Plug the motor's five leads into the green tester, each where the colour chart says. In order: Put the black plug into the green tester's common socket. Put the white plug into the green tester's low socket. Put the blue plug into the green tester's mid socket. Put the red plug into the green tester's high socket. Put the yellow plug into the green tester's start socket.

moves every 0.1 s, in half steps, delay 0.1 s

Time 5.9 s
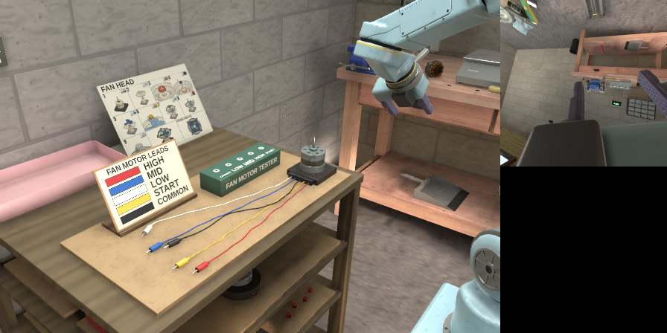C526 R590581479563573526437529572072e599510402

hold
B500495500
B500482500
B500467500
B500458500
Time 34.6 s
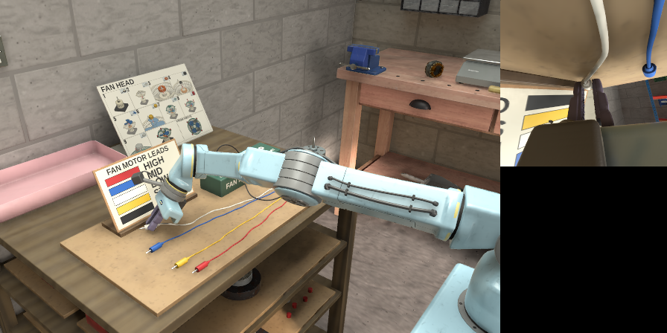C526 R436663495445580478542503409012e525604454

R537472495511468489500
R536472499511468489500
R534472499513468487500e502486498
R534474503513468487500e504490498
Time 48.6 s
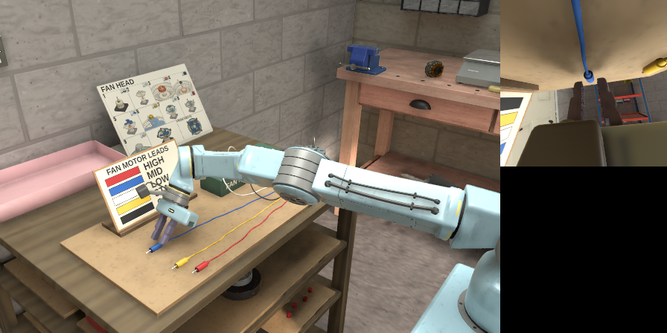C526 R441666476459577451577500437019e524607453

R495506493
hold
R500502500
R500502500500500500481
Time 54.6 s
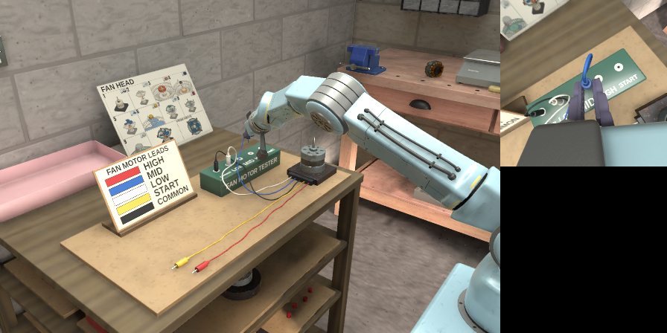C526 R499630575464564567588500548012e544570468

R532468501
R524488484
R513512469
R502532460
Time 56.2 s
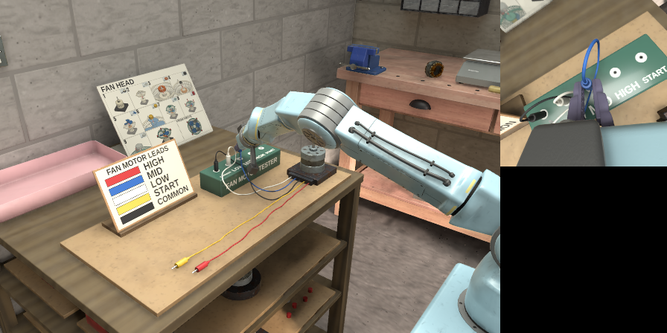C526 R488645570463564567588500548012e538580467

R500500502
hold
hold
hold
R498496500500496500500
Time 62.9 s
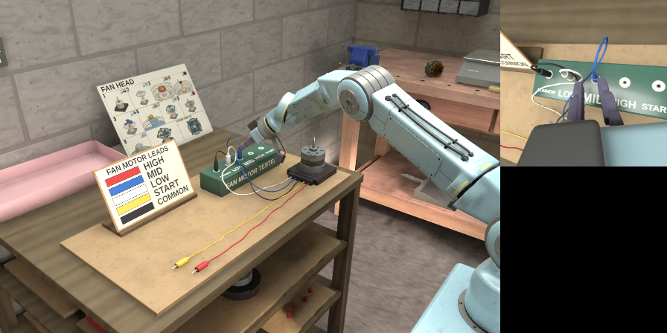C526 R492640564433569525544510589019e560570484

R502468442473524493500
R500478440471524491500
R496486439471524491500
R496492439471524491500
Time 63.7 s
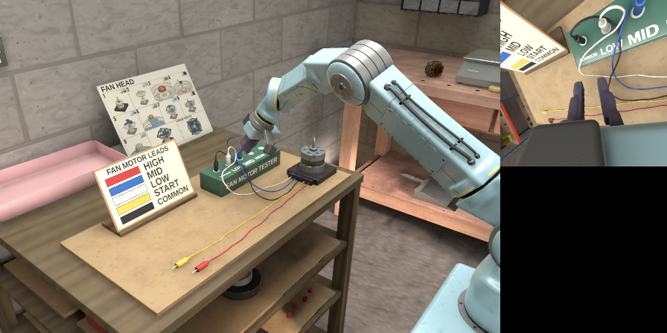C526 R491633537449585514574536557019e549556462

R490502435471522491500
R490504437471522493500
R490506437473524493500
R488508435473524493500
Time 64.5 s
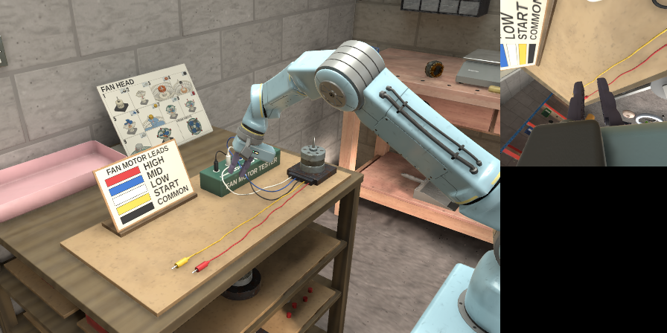C526 R485636507460591490591540506019e542554448

R486512436473524493500
R486512436471522493500e485506472
R488512439471522493500
R486516436473524493500
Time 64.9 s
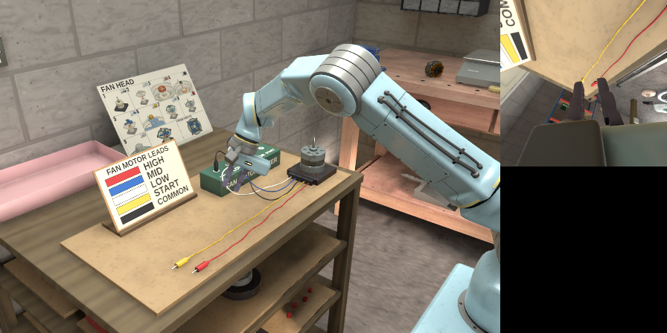C526 R483638493462590477592534480019e539555442

R486518436473524491500
R486520438471522491500
R486522440471522493500
R484526440473524493500
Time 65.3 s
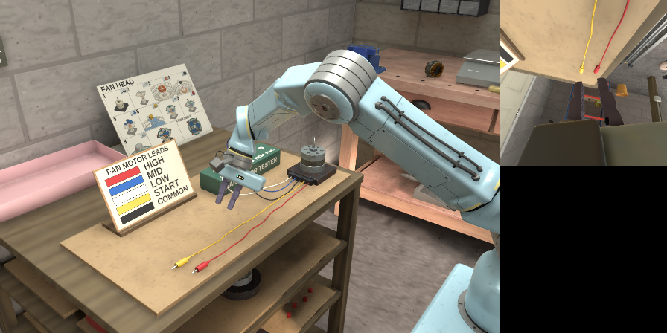C526 R479643479462586465588522458019e536556438

R484530440473524493500
R483538442473522493500
R483544448473522493500
R482548456476518494500
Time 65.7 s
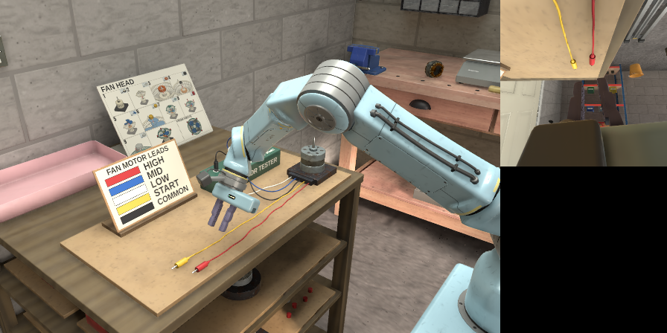C526 R476650468460580456581508442019e533560435

R485550466480514496500e476538496
R490536483488510497500
R495520493
hold
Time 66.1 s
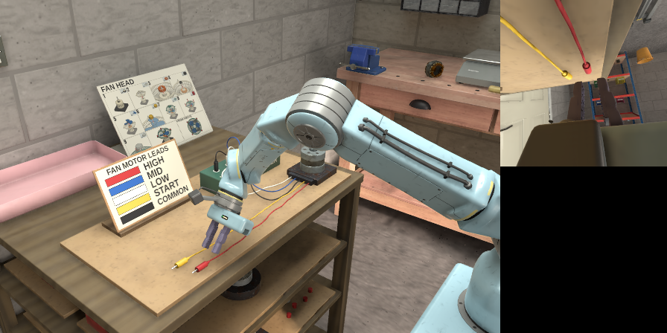C526 R474658463459577452576500435019e529567435

R500502500
hold
hold
R494508495
R489518491
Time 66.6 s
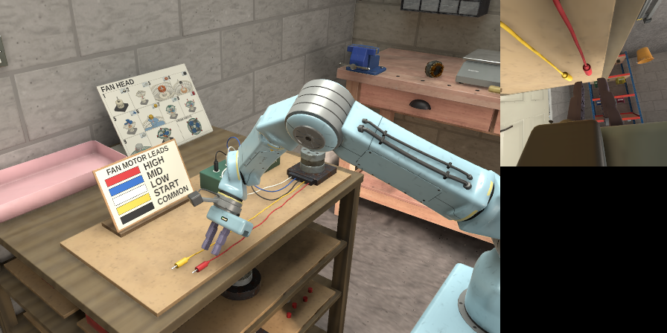C526 R473659463458577452576500435019e528567435

R481528484
R480534480
R484530482
R487520487
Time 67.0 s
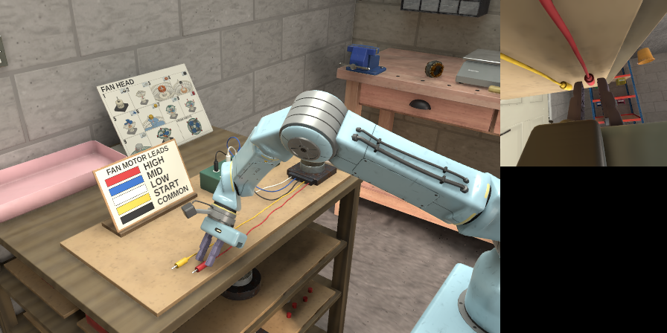C526 R469666459459577452576500435019e526572433

hold
hold
R498504498498498500481
hold
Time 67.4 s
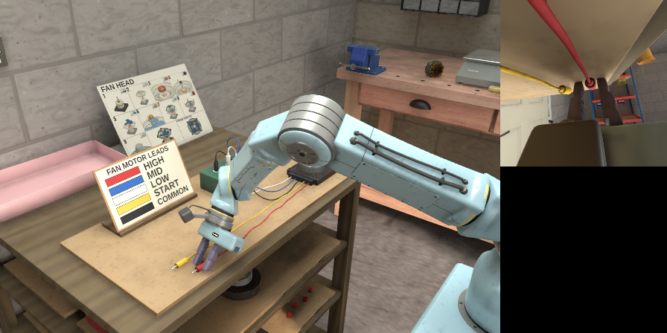C526 R469666459459577451577500436019e525573433

hold
hold
hold
R500504500
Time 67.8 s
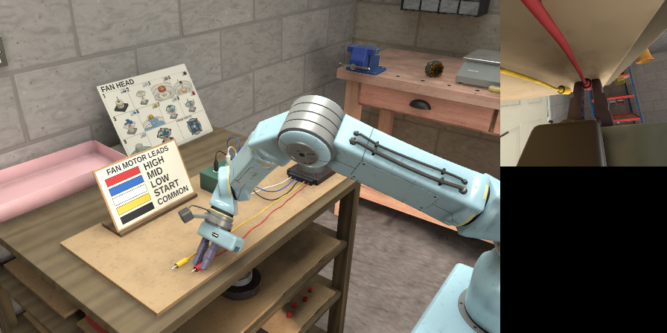C526 R469666458459576450577499436012e525573433

hold
hold
R500496502504500500500
R501486508506498501500
R506460523512494499500
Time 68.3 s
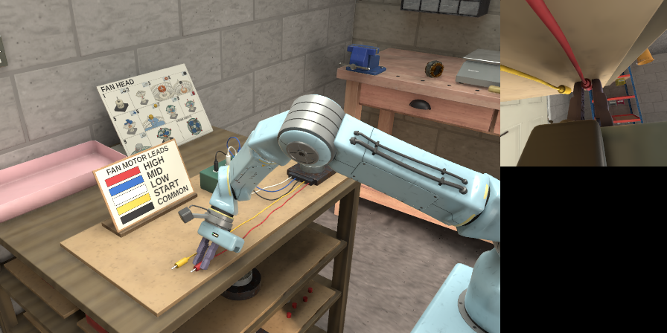C526 R469665459459578452577501437012e526572433

R514438540520490498500
R521432556526484497500
R526440569528482497500
R531448577530484497500e516474504
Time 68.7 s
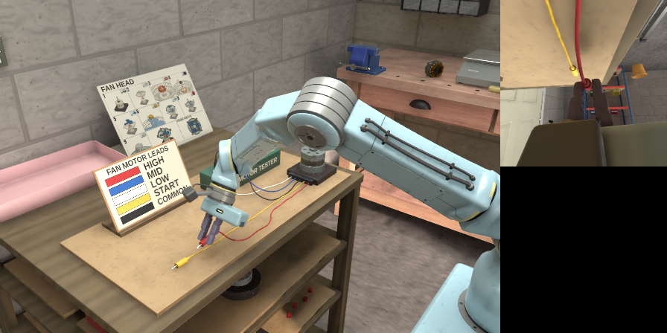C526 R474650473466587465584512448012e530563433

R533456575532484497500
R533464577533482495500
R534468582533482495500
R537474580532482497500
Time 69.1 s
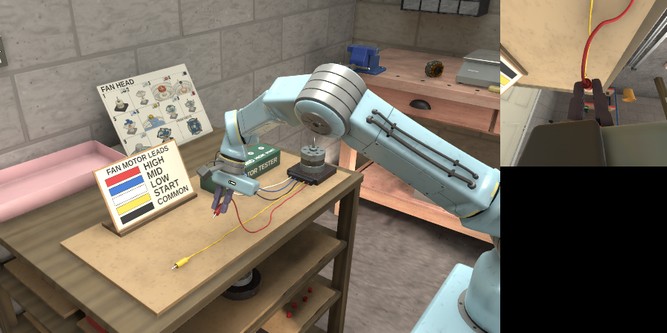C526 R480643488472594480590519462012e533559435

R536476582532482497500
R536478584530484497500
R536480584532484497500e507498515
R538484584533484495500
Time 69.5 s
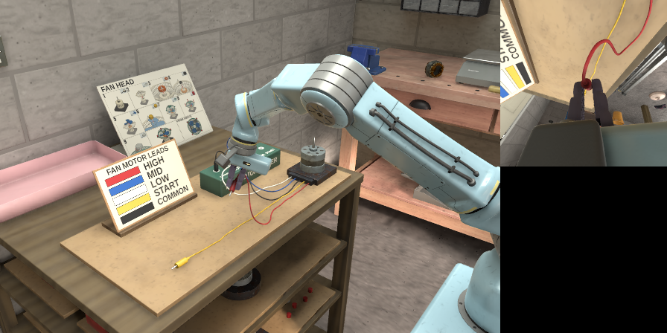C526 R488638507475597500595525480012e536557439

R538486584533482495500
R538486586532482497500
R538486586532484497500
R534488584532484497500
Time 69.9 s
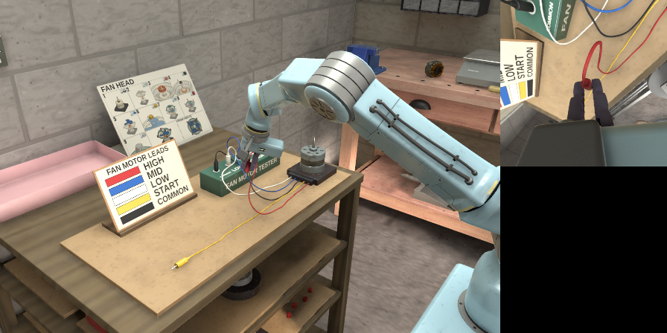C526 R497635525476595520597524499012e538557444

R532490585532482497500
R530492585532482497500e509508531
R526494585532482497500
R522496584532484497500
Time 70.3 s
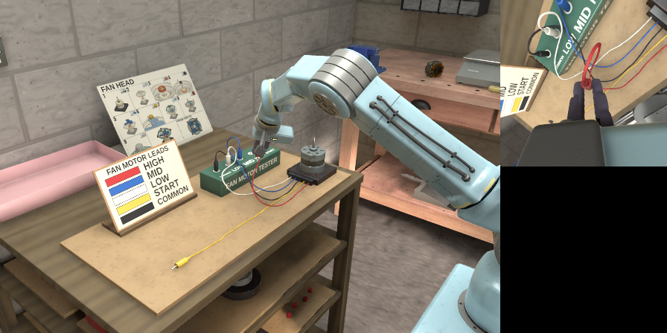C526 R503633544474588539596520518012e541558452

R520498586532484497500
R510506585532482497500
R502512585532482497500
R492520584530484497500
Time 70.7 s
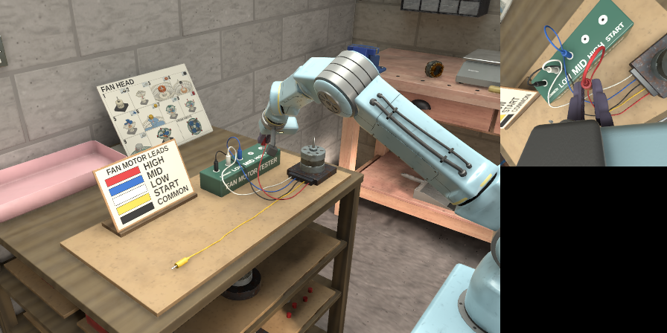C526 R506634563470577556593511535012e545562463

R480526578530484497500
R468536565526486499500
R463538551518490500500
R465532531512494499500
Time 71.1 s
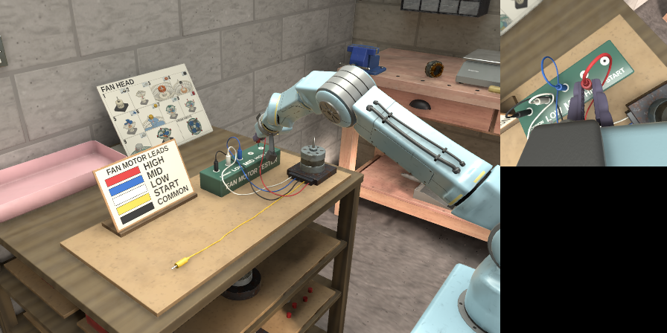C526 R500642579465566566589501546012e547574474

R472524517508496501500
R481512506
R492508503
hold
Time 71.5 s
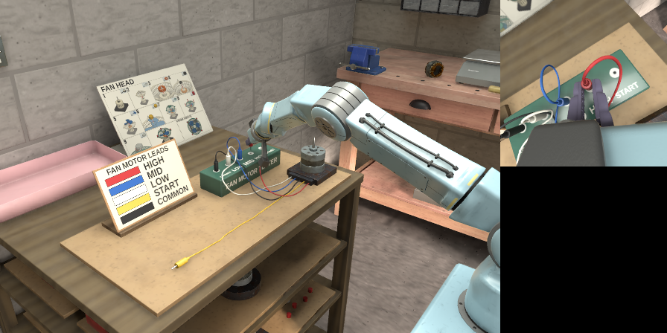C526 R497644580464564568588500547012e546580476

hold
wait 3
R500504502
R502508502
R502512502
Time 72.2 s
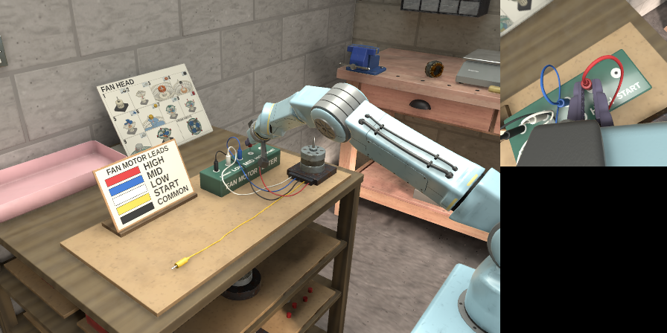C526 R497645581464564568588500547012e546581477

R502512500
R500512500
R500510500
R500510500
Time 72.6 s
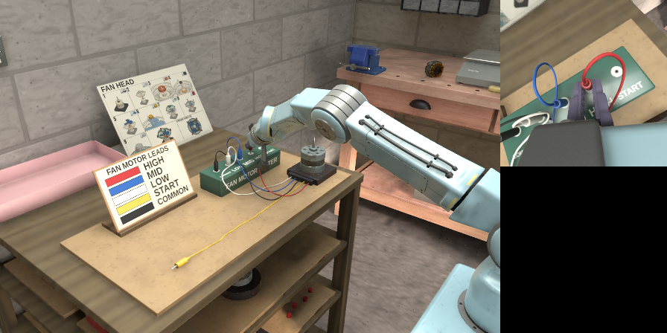C526 R497648581464564568588500547012e546582478

R500510500
hold
hold
hold
R500516500498500498500
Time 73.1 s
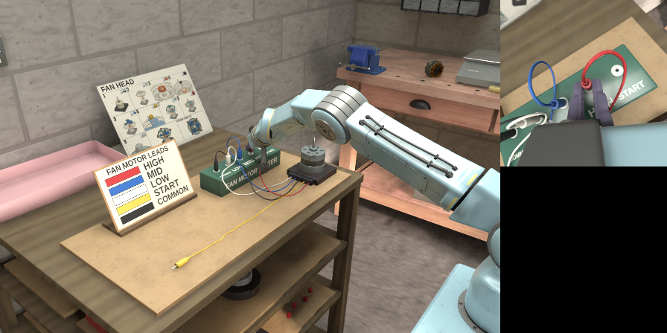C526 R497649581464564568588500547012e546582478

R500530500
R500536500496500498500
R500540498
R500542498494500497500
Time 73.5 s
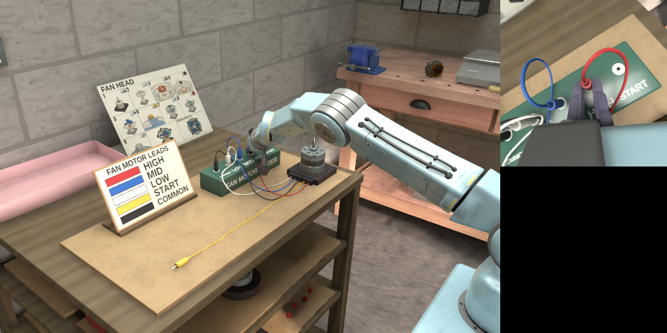C526 R497651581464564568588499547012e546584479

R500536500
R500514500496500500500
R500498502500500500500
R500492502
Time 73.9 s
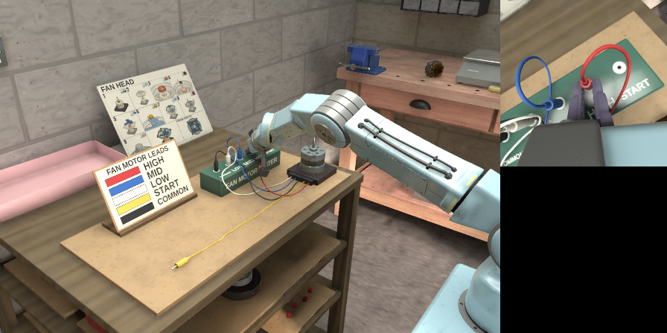C526 R497652581464565568588500547012e546584479

R498488502
hold
hold
hold
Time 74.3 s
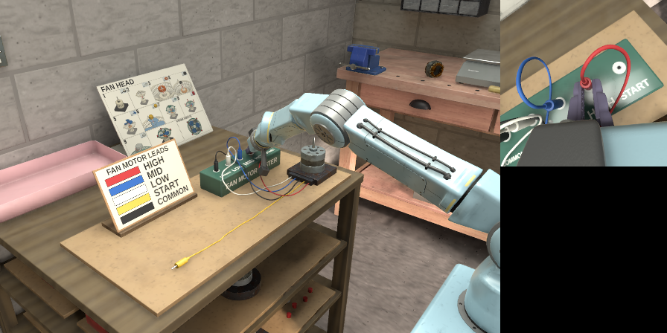C526 R497652581465565567588500547012e546584478

R500500500500500500500
hold
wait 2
R500500500500500500510
R500500500500500500507
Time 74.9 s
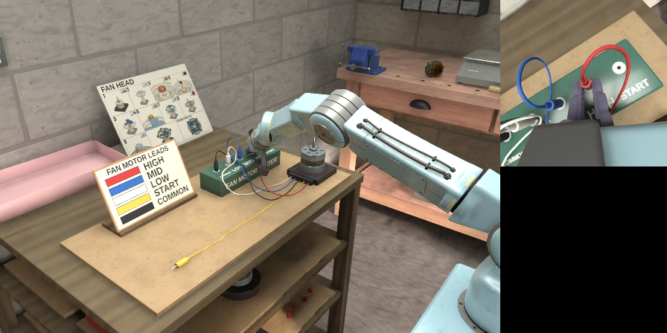C526 R497652581465565567588500547015e546585478

hold
hold
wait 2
R500492500
R500482498502500502500
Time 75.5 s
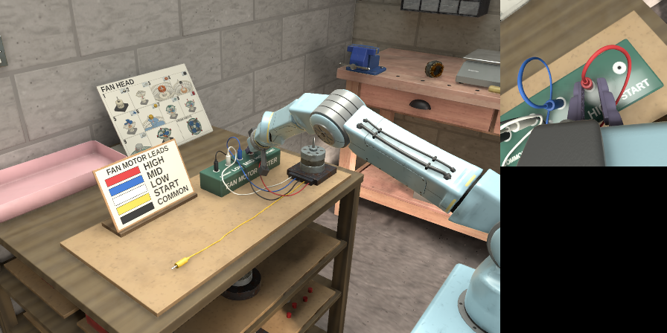C526 R497651581465565567588500547019e546584478

R503468488498502502500
R504458478492506501500
R498448458484510502500
R496446439476514504500
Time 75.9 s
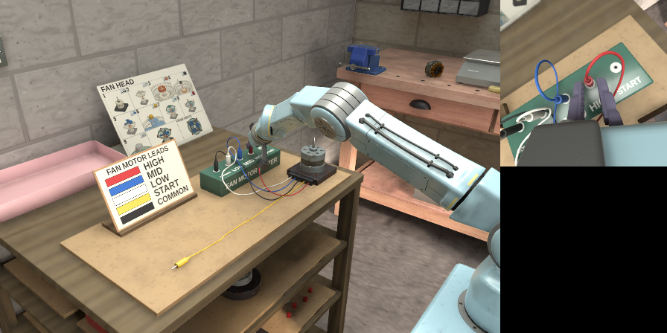C526 R497644577466567565590503544019e544577472

R491454429472516503500
R487468426470516503500
R483480424468518503500
R482486420468518503500
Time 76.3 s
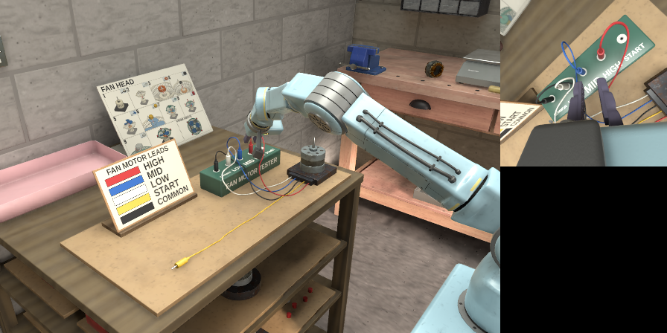C526 R495635562471579554594513531019e539570461

R477492421468518503500
R477494421467518505500
R477500421469518505500
R477504421468518503500e487496469
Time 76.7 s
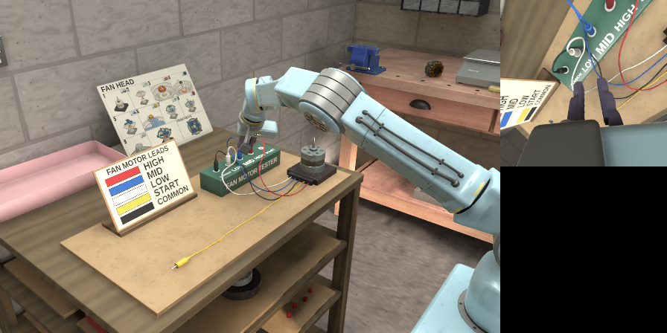C526 R491633544475589537597522513019e536566452

R475506421468516503500e489498473
R473508421468516503500e490498477
R473506423467518505500
R473508423467518505500
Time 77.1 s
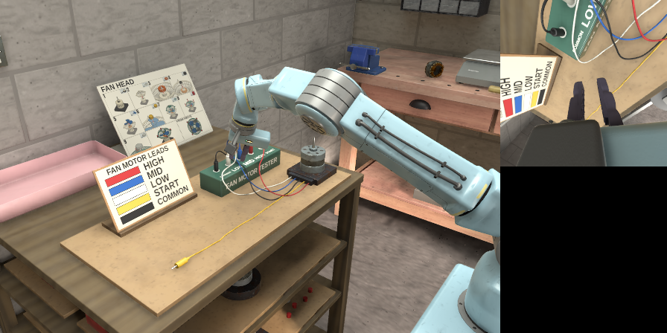C526 R485634527476595518597525495019e534565447

R475510423468516503500
R473512421470516503500
R473514423470518503500
R473514423467518505500
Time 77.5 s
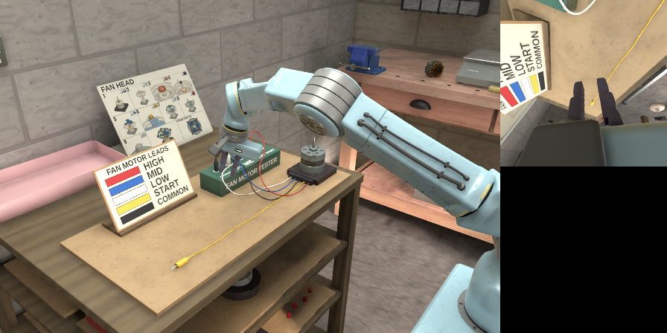C526 R479637508474597497593524473019e533564442

R473514423467516505500e492504483
R473516425470516503500
R471520425470516503500
R473522427469518505500
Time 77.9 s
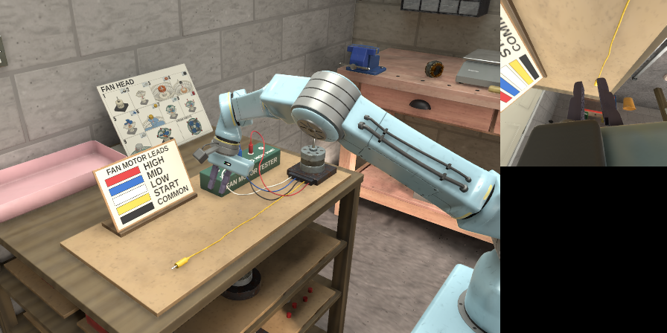C526 R473640491469593478588518456019e531565438

R473528429467518505500
R471532429468516503500
R470542433470516503500
R470548437471516505500
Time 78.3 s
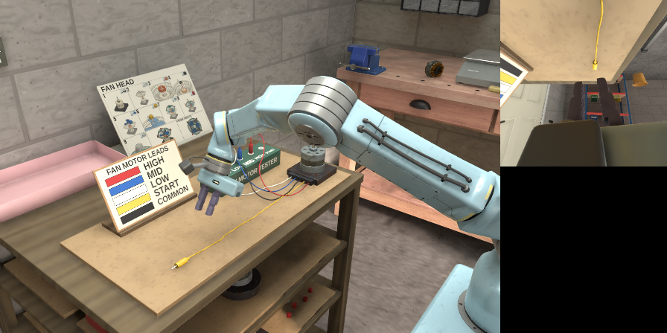C526 R467646477464586463581510443019e529568436

R475552447474514503500
R481550464480512502500e482536498
R488536481
R495520491496502502500
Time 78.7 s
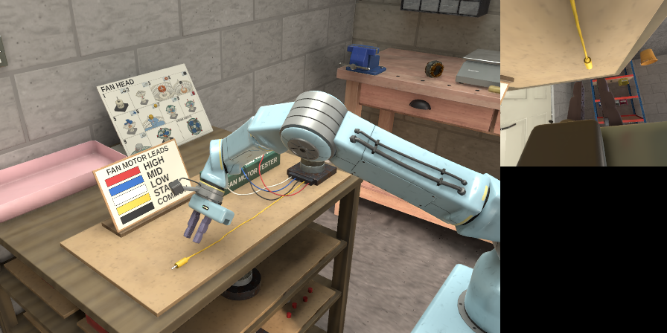C526 R462657467458577453575501434019e526574435

R498506500
hold
R500500500
hold
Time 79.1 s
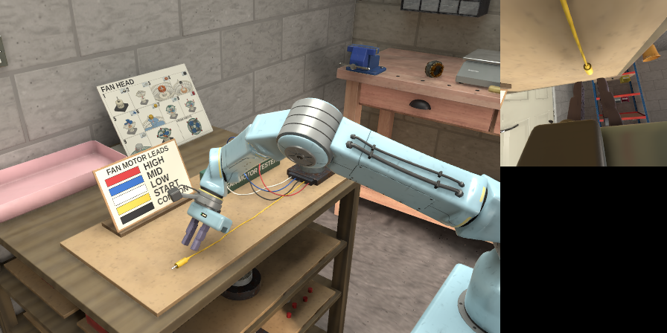C526 R462659467457577452575501434019e525575436

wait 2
R495508493
R489518489500498500500
R484530482500496500500
R480534478
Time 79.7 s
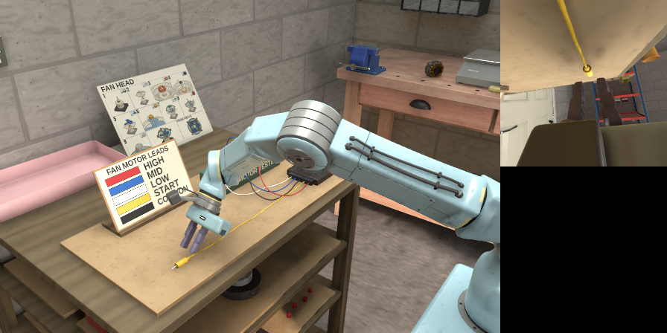C526 R460661465458577452576501434019e524578435

R482530480
R489518487
R496510496
R498504498
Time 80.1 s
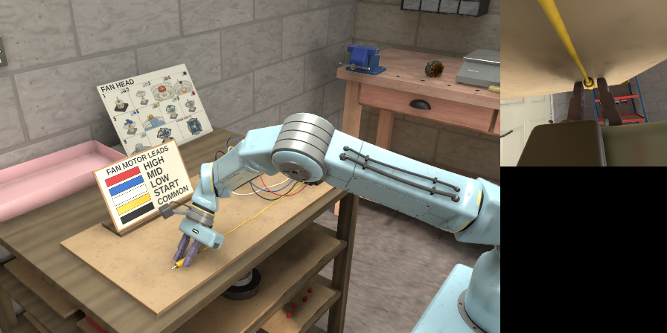C526 R457666462458577452576501435019e523582434

hold
hold
R500504498500500500481
hold
hold
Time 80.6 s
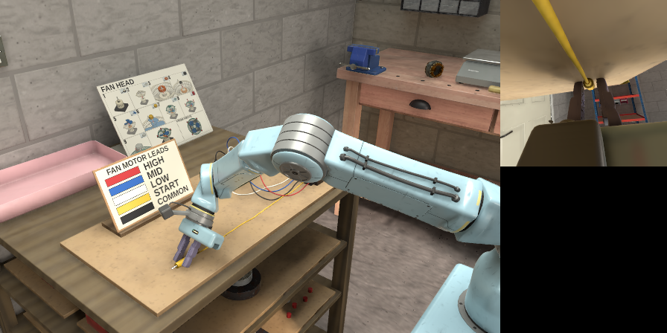C526 R457666461458577451576500435013e523582434

hold
hold
hold
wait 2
R498496504502498500500
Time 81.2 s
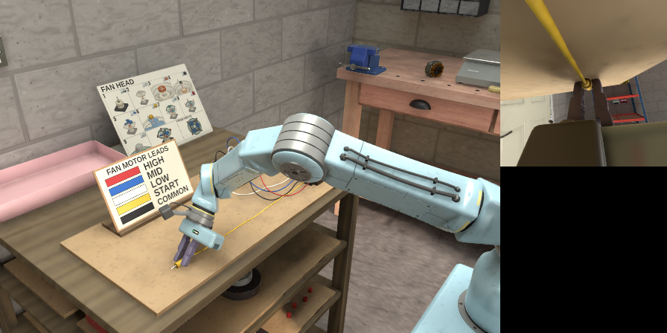C526 R458666461458577451576500435012e523581434

R499484510506496499500
R508458525512494499500
R518436542520490498500
R528432563526486497500
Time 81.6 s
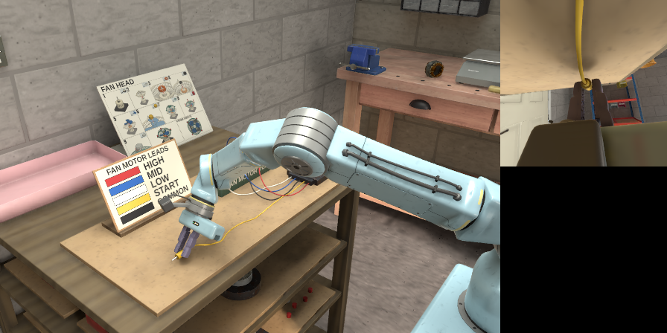C526 R460656469462582458580507441012e525576434

R537436576528482497500e517466510
R542444584530482497500
R546452589533482495500
R550460591533482495500
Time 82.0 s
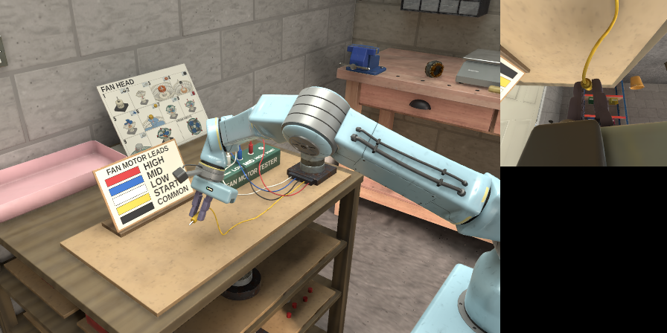C526 R468646485469591472587516453012e529569438

R551462595532482497500
R551468595532484497500
R551472595533484495500
R553474598533482495500e514494525
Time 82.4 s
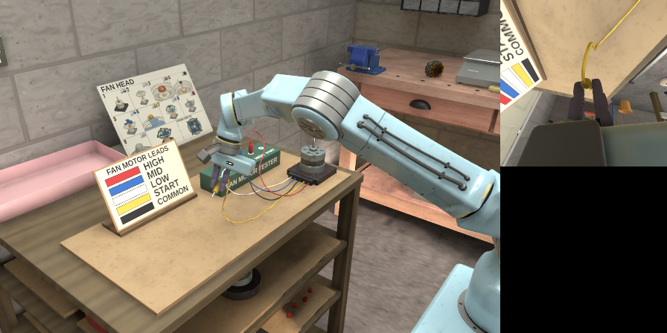C526 R481637509474596493593523473012e533564444

R553476598530482497500e513496527
R553478598530484497500
R553478598532484497500
R553480596532484497500
